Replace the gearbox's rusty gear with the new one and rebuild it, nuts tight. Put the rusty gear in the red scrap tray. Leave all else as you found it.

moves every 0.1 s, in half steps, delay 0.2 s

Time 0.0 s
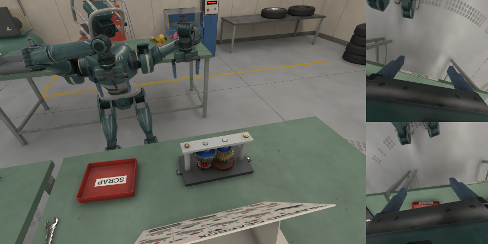C538 R418606440500600500596500529110e344564443 L501606481500600501596500529110e513575550

hold
R500496500 L500496500
R500486500e500486500 L500486500e500486500
R500472500e500472500 L500472500e500472500
R500460500e500460500 L500460500e500460500
R500452500e501456501 L500452500e499456499
R500448500e501454501 L500448500e499454499
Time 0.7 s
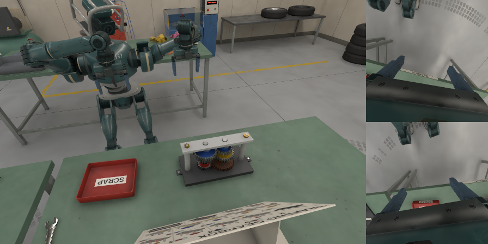C538 R418602440500600500596500529110e344561443 L501601481500600501596500529110e513572550

R500454500e501456501 L500454500e499456499
R500458500e500458500 L500458500e500458500
R500460500e500460500 L500460500e500458500
R500458500e500458500 L500458500e500458500
R500462500e500460500 L500462500e500460500
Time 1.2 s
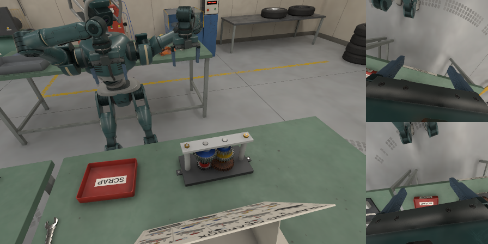C538 R418588440500600500596500529110e345548444 L501588481500600501596500529110e513558550

R500462500e500460500 L500460500e500460500
R500462500e500460500 L500462500e500460500
R500458500e500460500 L500458500e500460500
R500458500e500460500 L500460500e500460500
R500462500e499460499 L500462500e500460500
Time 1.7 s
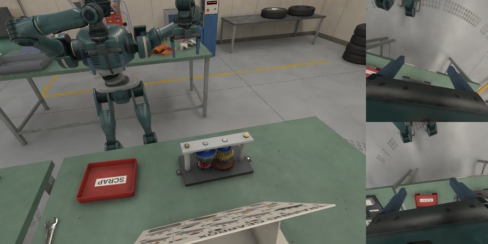C538 R418577440500600500596500529110e345537444 L501577481500600501596500529110e513548550

R500464500e499460499 L500462500e501460501
R500470500e497462497 L500468500e501464501
R500480500e497472497 L500480500e501474501
hold
hold
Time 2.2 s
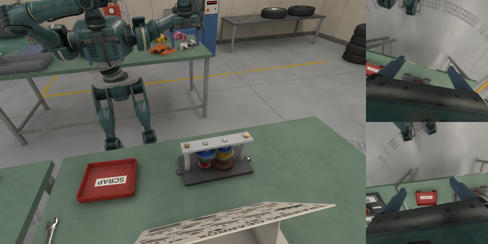C538 R418569440500600500596500529110e344528443 L501569481500600501596500529110e513539550

hold
hold
hold
R500498500
B502502500
B505506499
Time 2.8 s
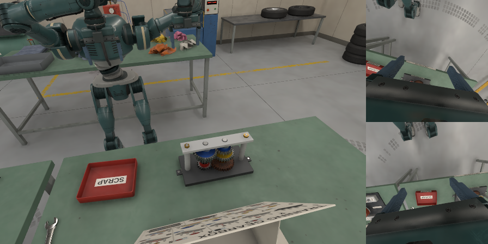C538 R418569440500600500596500529110e344527443 L501569481500600501596500529110e513538550

B508509499
B511513499
B514516498
B517519498
B519521498
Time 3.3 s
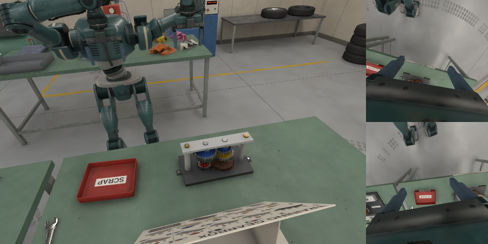C538 R423569438501600500596500528110e350527441 L505568479500600501596500529110e519538547

B522524497
B524527497
B526529497
B528531496
B531533496
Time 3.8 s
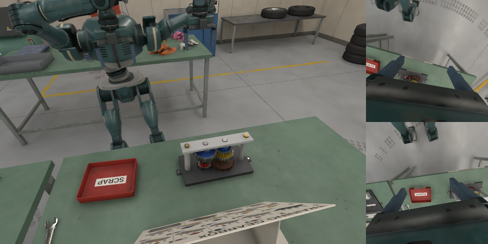C538 R435569431500600500596500528110e361527435 L518568471500600501596500528110e531538540

B532535496
B533537496
B534539496
B535540496
B536540495
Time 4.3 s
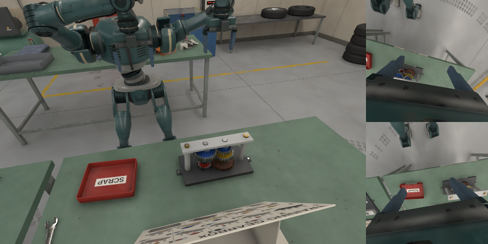C538 R456569420500600500597500526110e382527425 L539568459500600501596500527110e553538528

B537540495
B537540495
B536540496
B536540496
B535539496
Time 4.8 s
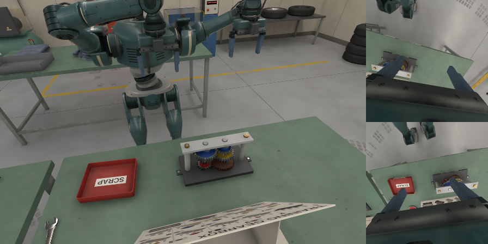C538 R479569407500600500597500525110e406527413 L563568444500600501597500525110e579538512

B535539495
B534538495
B532536496
B530534497
B529532497
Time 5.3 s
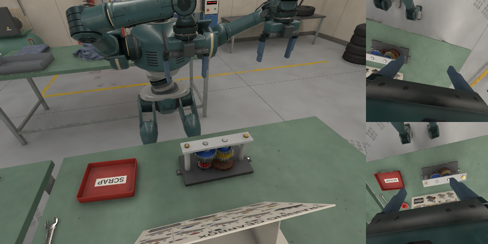C538 R503569394500600500597500523110e429527401 L587568429500600501597500523110e603538497

B527530496
B525527496
B523525497
B520523498
B518520498
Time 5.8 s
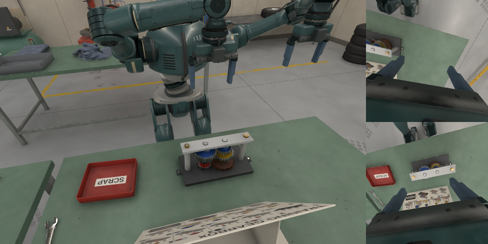C538 R522569382500600500598500522110e450527389 L607569416500600501598500522110e626538483

B515517498
B512514498
B509511499
B507507499
B504503500
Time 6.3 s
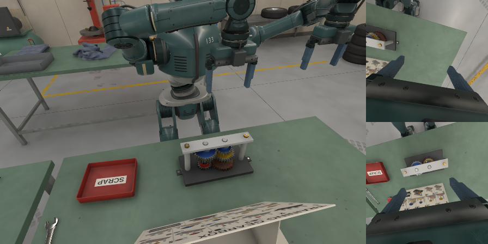C538 R532569376500600500598500521110e459527384 L618568409500600501598500521110e636538477

hold
hold
hold
hold
hold
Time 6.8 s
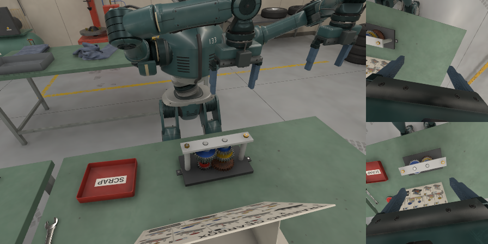C538 R534569375500600500598500521110e460527383 L619568409500600501598500521110e637538476

E491508
E468529
E436558
E410582
E401590
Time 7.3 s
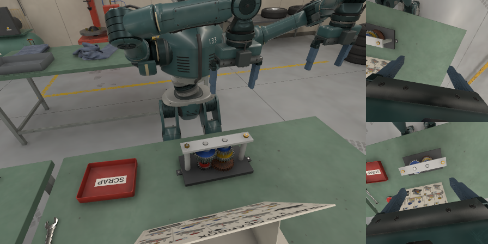C538 R534569375500600500598500521110e460527383 L619568408500600501598500521110e637538476

E414578
E445550
hold
hold
hold
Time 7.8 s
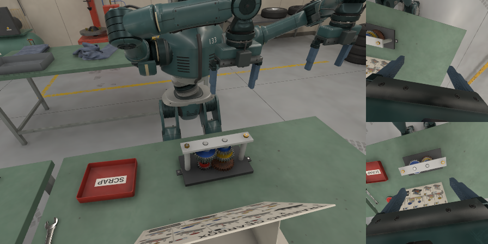C538 R534569375500600500598500521110e460527383 L619568408500600501598500521110e637538476

hold
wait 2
R494500499500510500460 L500500500500500500460
R484500497500524500460 L500500500500500500460
R470502495500548500460 L500500500500500500460
R459504493500568500460 L500500500500500500460
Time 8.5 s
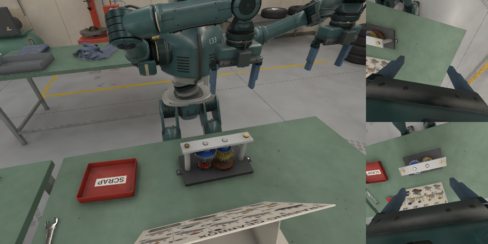C538 R534569374500600500598500519110e460527383 L619568408500600501598500521108e637538476

R451506491500582500460 L500500500500500500460
R449508491500588500460e452482512 L500500500500500500460
R451512491500594500461e453480516 L500500500500500500462
R455514492500594500500e458484515
R457518492500594500500e460486514
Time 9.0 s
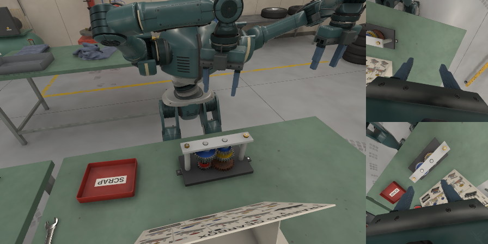C538 R523570373500600500591500458064e449524385 L619569408500600501598500521063e637538476

R459520493500596500500e464486515
R462524494500594500500e468488513
R465526492500594500500e472490514 Le503508497
R467530493500594500500e477490513
R470532495500594500500e480490514
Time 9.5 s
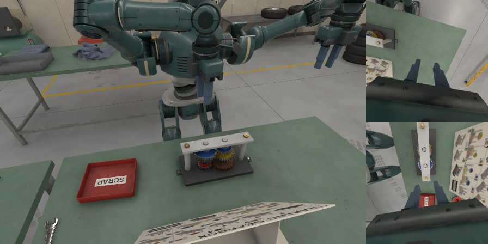C538 R512575371500600500528500404034e439520389 L619568408500600501598500521034e637538476

R474534496500594500500e485490513
R477536495500594500500e489490512
R479540495500594500500e494488511
R480542498500594502500e498488510
R484544499500594502500e504488509
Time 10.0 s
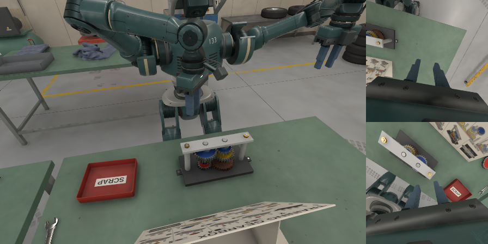C538 R504585369500600500439500421034e433517393 L619568408500600501598500521034e637539476

R486546499500594500500e502500500
R488548497500594500500e494516489
R490552498500594500500e494524482
R492554498500594500500e497528479
R496556499498592500500e495534476
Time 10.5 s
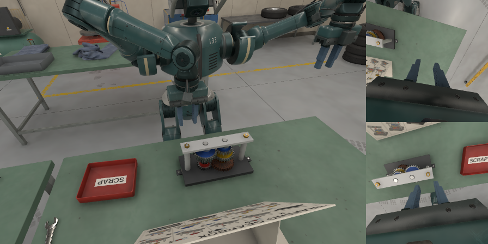C538 R500596368500600500401500486034e433517393 L619569409500600501598500521034e637539476

R498554500498588500500e499532477
R498550500500578500500e499534477
R500536500500558500500e501526484
R500524500500536500500
R500510500500518500500
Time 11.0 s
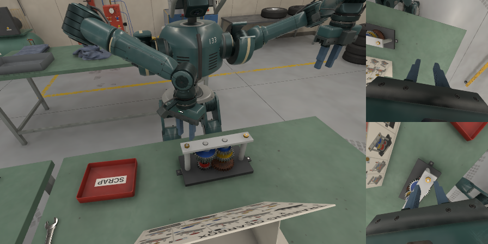C538 R499610368500600500421500561034e432525387 L619568408500600501598500521034e637539476

hold
hold
hold
L498500500500502500500
L497502495500508500500
L494504490500516498500
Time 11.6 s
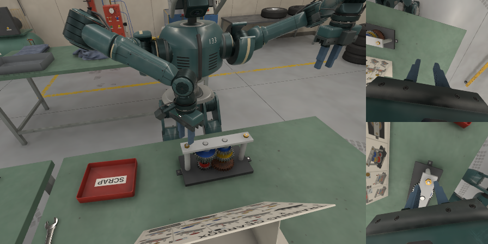C538 R499613368500600500433500574034e433527386 L619568408500600501598500521034e637539476

L493506486501526494500
L488510481502536492500
L485512476504544493500
L480516471504554491500
L475520466504562491500e493492457
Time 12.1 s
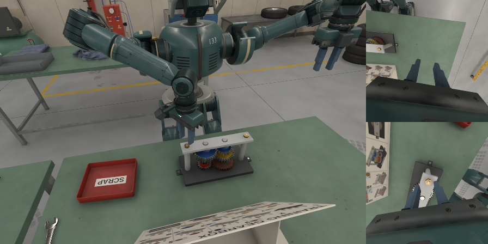C538 R499613368500600500433500574034e433527386 L617570405504600502600496499034e636536471

L469526463506570491500e492496451
L466530460508576492500e491496449
L458534458510582492500e488496444
L450540458511586494500e487502440
L444546459513592497500e485508437
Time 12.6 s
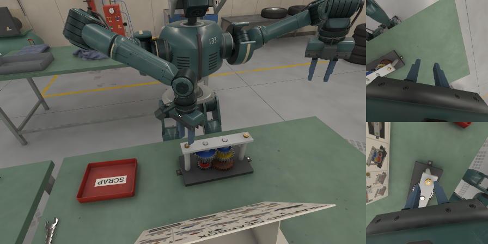C538 R499613368500600500433500574034e433527386 L611575397513599502585491447034e634535462

L439550460513596499500e483512437
L432552463512596501500e481518436
L427554468512596501500e481524436
L422556473514596503500e479530436
L421556478513594507500e478534440
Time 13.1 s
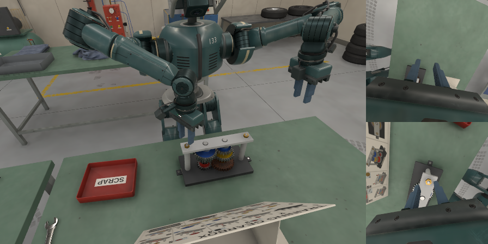C538 R499613368500600500433500574034e433527386 L596587386517598501517498402034e630537445

L419556484510592508500e479538446
L421552489508586510500e480540451
L424546493508580512500e481540457
L427542498506572511500e480540461
L436536500504562511500e481538467
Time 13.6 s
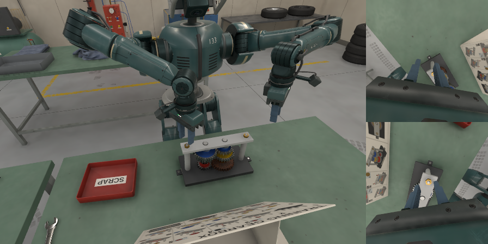C538 R499613368500600500433500574034e433527386 L575602380512599500438507422034e624546430

L442530504502554511500e485534474
L452524504502546509500e486528479
L460520504500536508500e487522483
L473514502501524506500e494516490
L485508503501514504500e497510495
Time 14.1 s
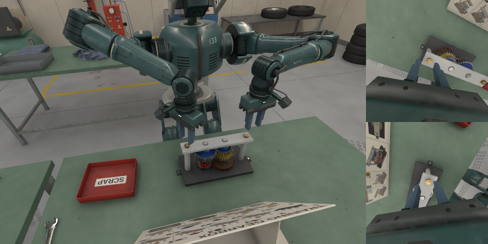C538 R499613368500600500433500574034e433527386 L558611380502600500405502470034e619556420

hold
L498500502500502500500
L500500500
hold
hold
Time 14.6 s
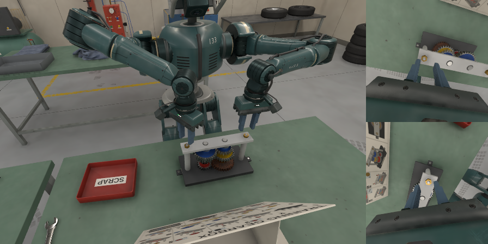C538 R499613368500600500433500574034e433527386 L555613381500600500402500479034e618557420

R501508504500502500500 L505510503
R502518509500504500500 L509520504500504500500
R502532509500506500500e505518489 L509532504
R501538506e500532484 L505538503500504500500
R499534504500502500500e499528485 L504538501
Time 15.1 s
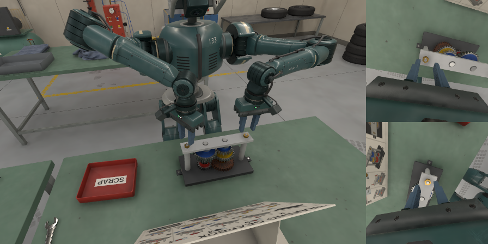C538 R499615369500600500434500575034e433527385 L556616381500600500402500481034e619558420

R500526502e503520488 L502530500
R502514500 L502516500
hold
hold
R498500500500500500475 L498500500500500500475
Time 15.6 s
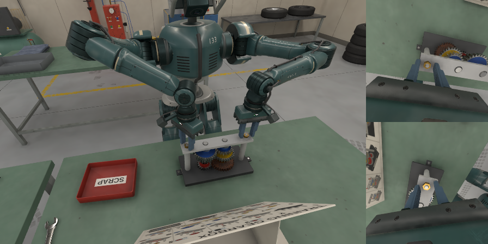C538 R499622370500600500435500576034e434533382 L557623381500600500402500482034e620562421

hold
L500500500
hold
R500500500
hold
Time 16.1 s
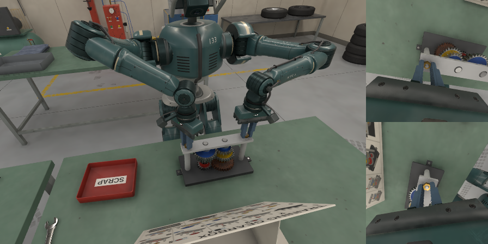C538 R499622370500600500435500576017e434533382 L557623381500600500402500482017e620562420

hold
L500500500500496500500
L500500500500492500500
R500500500500498500500 L500500500500482500500
R500500500500492500500 L500500500500474500500
R500500500500484500500 L500500500500468500500
R500500500500474500500 L500500500500464500500
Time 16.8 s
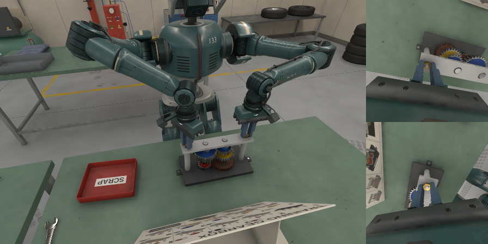C538 R499622370500600500435500576016e434533382 L557623381500600500403500476016e620562420

R500500500500468500500 L500500500500464500500
R500500500500464500500 L500500500500468500500
R500500500500466500500 L500500500500478500500
R500500500500470500500 L500500500500486500500
R500500500500478500500
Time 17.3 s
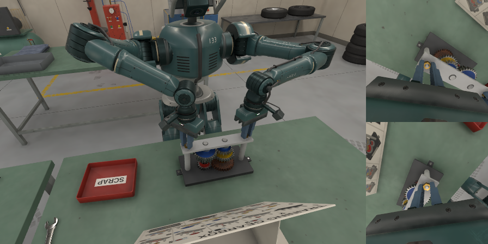C538 R499622370500600500420500559016e433535382 L557623381500600500414500448016e620563420

R500500500500486500500
R500500500500492500500
hold
hold
R500500500500476500500 L500500500502476500500
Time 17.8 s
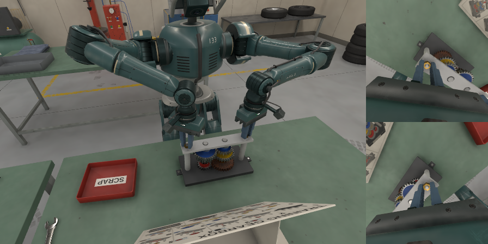C538 R499622370500600500410500543016e432536381 L557623381500600500418500443016e620563420

R500500500500448500500 L500500500502450500500
R500500500500420500500 L500500500502424500500e500496500
R500500500500404500500 L500500500502408500500
R502500500500392500500 L500500500502398500500
R502500500500390500500e494514499 L500500500502396500500e500496500
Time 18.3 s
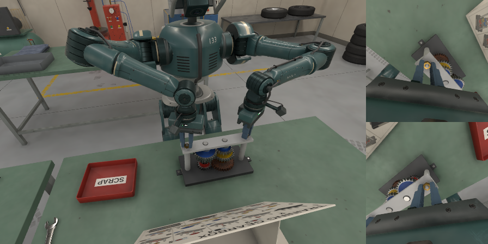C538 R499622370500600500400500502016e431538381 L557623381500600500447500415016e620562420

R502500500500388500500 L500500500502394500500
R502500500502388500500 L500500500502394500500
R502500500502388500500e495514497 L500500500502394500500
R502500500500390498500 L500500500502396500500e500494500
R502500500500390498500 L500500500502396500500
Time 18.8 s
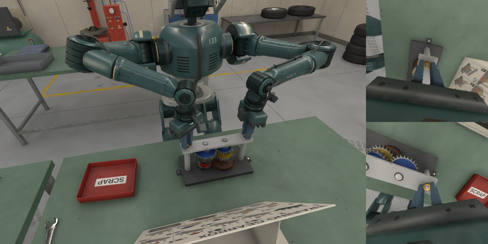C538 R499622370499600500444499417016e429542380 L557623381500600500538500408016e620562421

R502500500502390498500 L500500500502396500500
R502500500502390500500e497512497 L500500500502396500500
R502500500502388500500 L500500498502396502500
R503502503502388500500 L500500498502396502500e498492500
R503502503502388498500 L500500498502394502500
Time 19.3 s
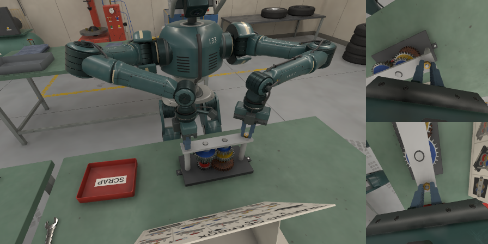C538 R499622369500600500530500405016e428545379 L557623381501600500595499467016e620562420

R502502502502388498500e496508499 L500500498502394500500
R502502502502390498500 L500500498502396500500
R502502502502390500500 L500500498502396500500
R502502502502390500500 L500500498502396500500
R502502502502388500500e498508500 L500500498502394500500e502494498
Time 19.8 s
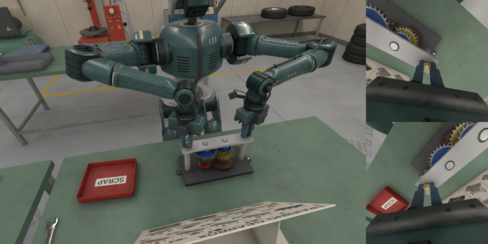C538 R499622369500600500597500474016e427548379 L557623381500600500581500558016e620561420

R502502502502394500500 L500500498500398500500
R502502502502410500500 L500500500500414500500
R502502502502432500510 L500500500500436500510
R502502502500462500500 L500500500500464500500
R500502502500486500500
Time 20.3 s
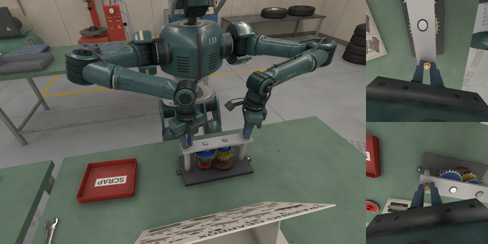C538 R499622369500600500574500567016e427551379 L557623381500600500500500600016e620560421

hold
R500500500502504500500 L500500500500506500500
R500500500500524500500e504492501 L500500500500526500500
R500500500500550500500 L500500500500550500500
R500498500500580500500 L500500500500578500500e500496500
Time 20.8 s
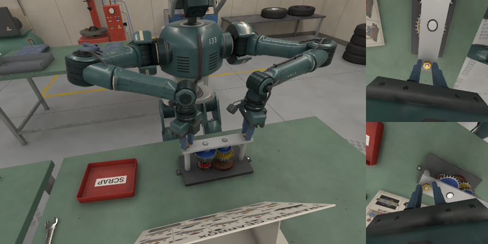C538 R499622370500600500566500575026e427551378 L557623381500600500491500600026e620560421

R500498498500600500500 L500500500498598500500
R500500500498606500500 L500500500498608500500
R500502500498608500500e502488502 L500502500498610500500
R500500500500610500500 L502500500498610500500
R500498500500610500500 L502500500498610500500e498496500
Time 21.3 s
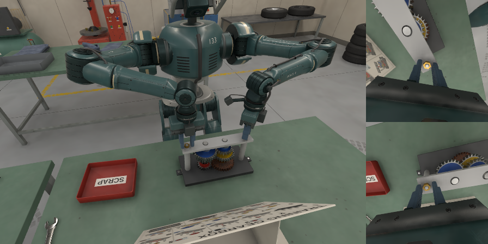C538 R499622370500600500600500503026e427548379 L557623381500600500566500575026e620561420

R500500500500610500500 L500500500498610500500
R500500500500610500500e506486501 L498500500498610500500
R500500500500612500500 L500500500500610500500
R500500500500610500500 L500500500498610500500
R500502500500612500500e503488503 L500500500498612500500
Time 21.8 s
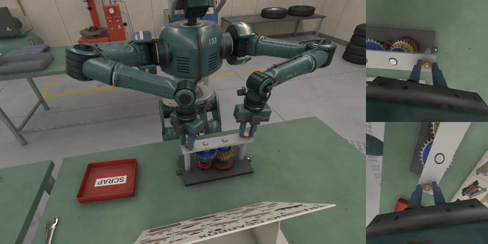C538 R499622370500600500564500423026e428546379 L557623381500600500600500494026e620561421

R500500500500612500500 L500500500498612500500
R500500500498610500500 L500500500498610500500e500498500
R500498500498610500500 L500500500498610500500
R500500500500610502500 L500500500498610500500
R500500500500612500500e509482504 L500500500498612500500e500500500
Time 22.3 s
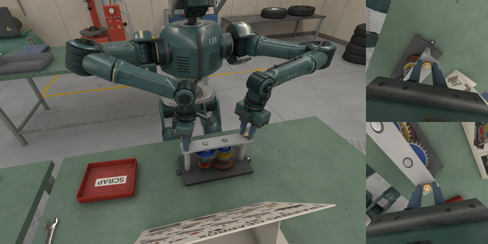C538 R499622370500600500462500408026e429542380 L557623381500600500541500409026e620562421

R500500500500610500500 L500500500498610500500
R500500500500608500500 L500500500498610500500
R500500500500610500500 L500500500498610500500e500500500
R500500500500612500500 L500500498498610500500
R500500500500612500500e511478506 L500500500498612500500
